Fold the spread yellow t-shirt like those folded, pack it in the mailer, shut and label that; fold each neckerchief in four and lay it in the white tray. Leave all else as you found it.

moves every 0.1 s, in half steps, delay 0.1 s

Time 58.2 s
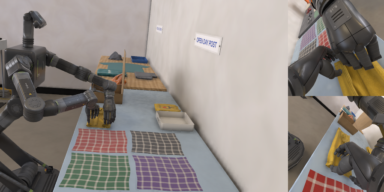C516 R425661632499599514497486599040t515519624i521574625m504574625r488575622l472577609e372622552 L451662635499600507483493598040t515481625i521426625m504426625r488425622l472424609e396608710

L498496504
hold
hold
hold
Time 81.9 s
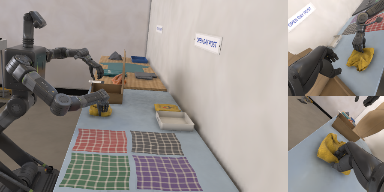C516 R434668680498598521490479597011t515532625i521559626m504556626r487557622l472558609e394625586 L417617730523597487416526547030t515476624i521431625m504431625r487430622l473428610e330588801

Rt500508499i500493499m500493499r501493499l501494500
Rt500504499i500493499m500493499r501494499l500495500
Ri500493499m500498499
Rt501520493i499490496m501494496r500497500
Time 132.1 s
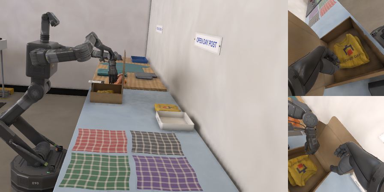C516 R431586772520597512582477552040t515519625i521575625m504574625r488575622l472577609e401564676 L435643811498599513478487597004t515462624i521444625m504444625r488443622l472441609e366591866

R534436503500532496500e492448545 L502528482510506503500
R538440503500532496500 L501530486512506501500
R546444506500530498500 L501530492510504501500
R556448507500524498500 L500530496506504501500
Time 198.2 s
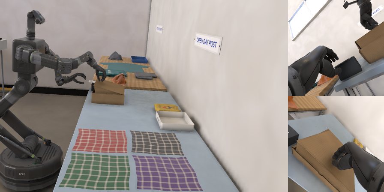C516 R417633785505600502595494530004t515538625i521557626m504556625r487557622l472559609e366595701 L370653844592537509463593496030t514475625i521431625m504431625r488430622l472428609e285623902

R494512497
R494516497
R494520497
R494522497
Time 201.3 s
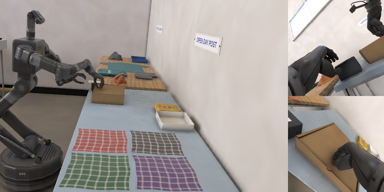C516 R414649784505600502595494531004t515537624i521557626m504556625r487557622l472559609e364604700 L370653844593536509464593497030t514475625i521431625m504431625r488430622l472428609e285623902

R509466489500482498500t500498501 L512504499502500476500
R513462487500480498500t499502500 L514504499502500472500
R515464485502478498500t500504499 L514504497502500474500
R515470483502476498500t500503499 L514502497502500480500
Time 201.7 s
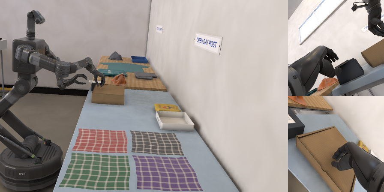C516 R416643783506600502590494542007t515535625i521557626m504556625r487557622l472559609e364600697 L373654845597520510480598498030t514475625i521431625m504431625r488430622l472428609e287628899

R515474483502474498500 L514500499501500488500
R517476485500472498500 L516500499501500494500
R519478486500470498500 L516498501500500496500
R519480486500470498500 L514500501
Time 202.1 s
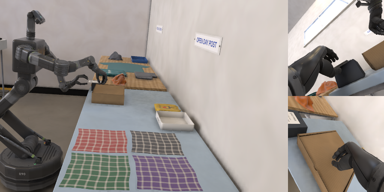C516 R420638780506600504581492558005t515537624i521557626m504556625r487557622l472559609e363597693 L376654845599513510488599499030t514475625i521431625m504431625r488430622l472428609e290631896

R521482484502470500500 L512500501500500498500
R521482484502470500500 L512500499500500498500
R523484484502470500500 L512498499
R523488484500470498500 L512498499500500498500
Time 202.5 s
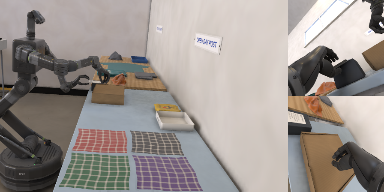C516 R424635777505600506567492574005t515537624i521557626m504556625r487557622l472559609e363596691 L379654845599511510489599499030t514475625i521431625m504431625r488430622l472428609e291632895

R525490484500470498500 L512498499500500496500
R523492486500474498500 L510498499
R517496489500480500500 L506498501
R509498493500488500500 L502498500
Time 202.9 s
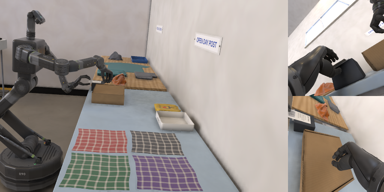C516 R429633775505600508552491585005t515537624i521557626m504556625r487557622l472559609e363596693 L382654845599509510491600499030t514475625i521431625m504431625r488430622l472428609e293633894

hold
hold
hold
L500496498t501494500i500505500m500505500r500505500l500505500
R500498498 L502496496
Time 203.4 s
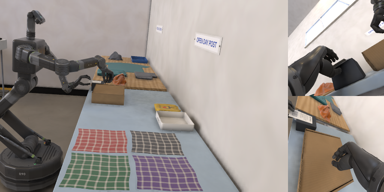C516 R430633774504600508549491587005t515537624i521557626m504556625r487557622l472559609e364596694 L382654845599509510491600499030t514475625i521431625m504431625r488430622l472428609e293633894

Lt500494500i500505500m500505500r500505500l500505500
L500496498t500494500i500506500m500505500r500505500l500505500
Lt500495500i500505500m500505500r500505500l500505500
Lt500494500i500506500m500505500r500505500l500505500
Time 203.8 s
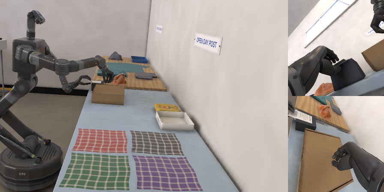C516 R431634774504600508549491587005t515537624i521557626m504556625r487557622l472559609e364596694 L382654845599509510491600499016t515468625i521437626m504437625r488436622l472435609e293633894

Lt500494500i500506500m500505500r500506500l500506500
Lt500494500i500506500m500505500r500505500l500506500
Lt500494500i500506500m500505500r500506500l501506500
Li500505500m500505500r500506500l501505500
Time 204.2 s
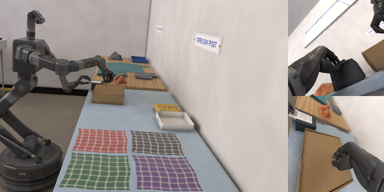C516 R430634774504600508549491587005t515537624i521557626m504556625r487557622l472559609e364596694 L382654845599509510491600499002t515461625i521445626m504444626r488444622l472442609e293633894

Lt500496498i500503498m500501499r500506500l500505500
Lt501490495i499505497m500501498r500502499
Lt501483493i499506497m500502498r500503499
hold
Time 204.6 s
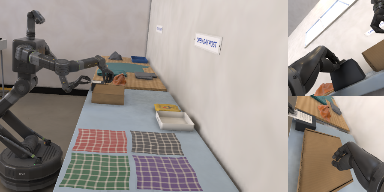C516 R431634774504600508549491587005t515537624i521557626m504556625r487557622l472559609e364596694 L383654845599509510491600499000t515460625i521447625m504446625r487448623l472449609e293633894

Li499507497r500503499
Lr501504498
Lm500503499
L498496500500500502500t502486495
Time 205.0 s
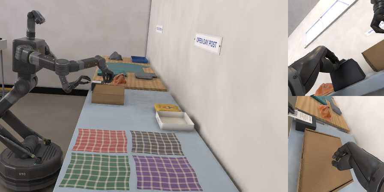C516 R430634774504600508549491587005t515537624i521557626m504556625r487557622l472559609e364596694 L383654845599509510491600499000t515458624i520447625m504446625r487448622l472449609e293633894

L498492500500500504500
L498486500499500508500
L500484500499500510500
L500480500499500510500
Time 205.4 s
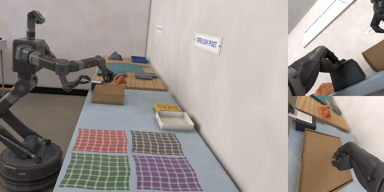C516 R431634774504600508549491587005t515537624i521557626m504556625r487557622l472559609e364596694 L383653845599512510488599499000t515458624i520447625m504446625r487448622l472449609e293632895

L500482498499500510500
L500482500499500510500
L500482498499500510500
L498484498499500508500t501487495i500508497m501504498r500500499
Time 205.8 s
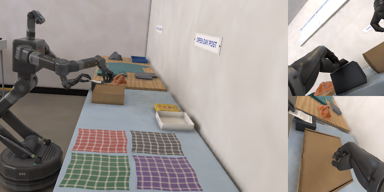C516 R431634774504600508549491587005t515537624i521557626m504556625r487557622l472559609e364596694 L383650845598519510481598498000t515457624i520447625m504446625r488450621l472449609e292629897

L498488498499500506500
L498494500500500504500
hold
hold
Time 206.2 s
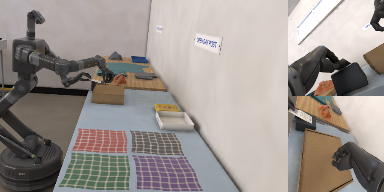C516 R430633774504600508549491587005t515537624i521557626m504556625r487557622l472559609e364596694 L383648845597524510476597498000t515457624i521446625m505446625r488450620l472449609e291627899

hold
L500492498
L502486498500500502500
L504480498500500504500
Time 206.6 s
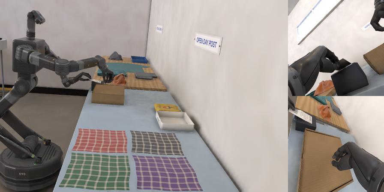C516 R430634774504600508549491587005t515537624i521557626m504556625r487557622l472559609e364596694 L383648845597524510476597498000t515457624i521446625m505446625r488450620l472449609e291627899

L504478498499500506500e505482510
L504478498499500506500
L506476501499500506500
L506476501499500506500
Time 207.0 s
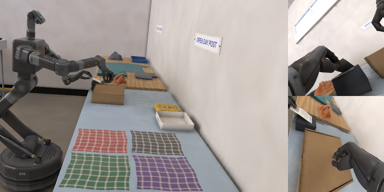C516 R431634774504600508549491587005t515537624i521557626m504556625r487557622l472559609e364596694 L385644845595528510472596497000t515457624i521446625m505446625r488450620l472449609e292624901

L506476499
L506476499500500502500
L508478499
L508478499t501488496i499507498m500505497r500499501
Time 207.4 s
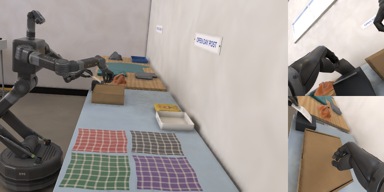C516 R430634774504600508549491587005t515537624i521557626m504556625r487557622l472559609e364596694 L386640845595531509469595497000t515457624i521446625m505446625r488450620l472449609e292622902

L508478501
L508476501
L508478499
L506482499
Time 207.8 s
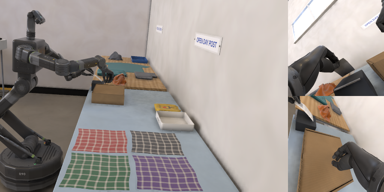C516 R431634774504600508549491587005t515537624i521557626m504556625r487557622l472559609e364596694 L388636846595531509469595497000t515457624i520446626m504447624r488449621l472449609e293620902

L502486498
hold
hold
hold
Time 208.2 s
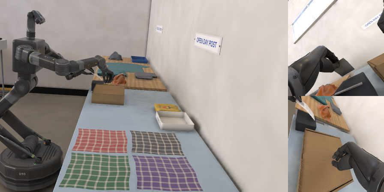C516 R430634774504600508549491587005t515537624i521557626m504556625r487557622l472559609e364596694 L389634846595531509469595497000t515457624i520446626m504447624r488449621l472449609e293620903

R503498492500498498500 L505492488
R507498487500496498500 L512486475500502500500
R514498477502494500500 L520480460500502502500
R516498473502492500500e502494500 L522476452
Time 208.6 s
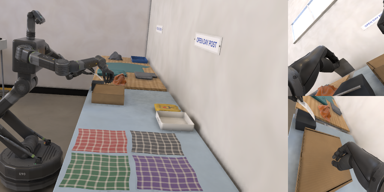C516 R432633773505600508547491588005t515537624i521557626m504556625r487557622l472559609e364596694 L391633843595531509469595497000t515457624i520446626m504447624r488449621l472449609e294621902

R518498473502492500500 L525476446500502502500e542518475
R518496475500492498500 L525476444500504502500
R516496477500494500500 L527480446
R514498481500494500500 L527484446500502502500
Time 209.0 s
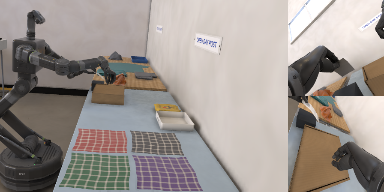C516 R436633768504600509543490590005t515537624i521557626m504556625r487557622l472559609e364595695 L396628833594533507467595497000t515457624i520446626m504447624r488449621l472449609e302624897

R513498485502492500500 L527486446500502502500
R513498487502492498500 L527490446
R511498489 L527494446500502502500e544516460
R511498491 L529496444500502502500
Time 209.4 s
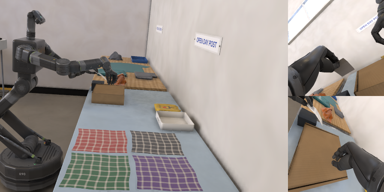C516 R439634765504599510538489592005t515537624i521557626m504556625r487557622l472559609e365596697 L402627822594534506466594497000t515457624i520446626m504447624r488449621l472449609e310629890

R508496495 L531498442
R508498495 L531500442500502502500
R508498495 L533500443
R508498495 L533498443500502502500e542508449
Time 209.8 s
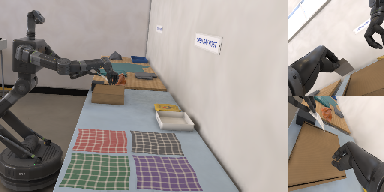C516 R441634764504599510538489592005t515537624i521557626m504556625r487557622l472559609e365595698 L409627811593535505465594498000t515457624i520446626m504447624r488449621l472449609e319633880

R508498497 L533500441t501489496i500508497r500501500e542504449
R508500497 L531500442500502502500
R506500499 L529502444
R504500498 L526504448500504502500
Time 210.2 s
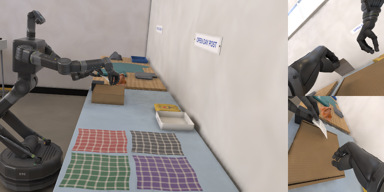C516 R443634763504599510538489592005t515537624i521557626m504556625r487557622l472559609e366595700 L416627799593537504464593498000t515457624i521446626m504446624r488450621l472449609e327634870

R502500498 L522504452
R500502500 L518506455
R497504508 L514514457500500502500
R496508520 L510524459502500504500e513504461
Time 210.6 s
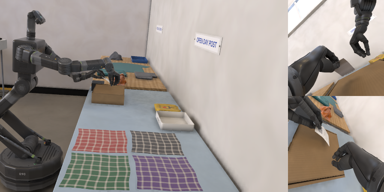C516 R444635763504599510538489592005t515537624i521557626m504556625r487557622l472559609e366595702 L421629790593537503463593499000t515457624i521446626m504446624r488450621l472449609e332636860

R495512536 L505538468501502508500e509504471
R494516548 L502546480499502510500
R489518555 L495546492499500516500
R487518557 L486538497500500520500
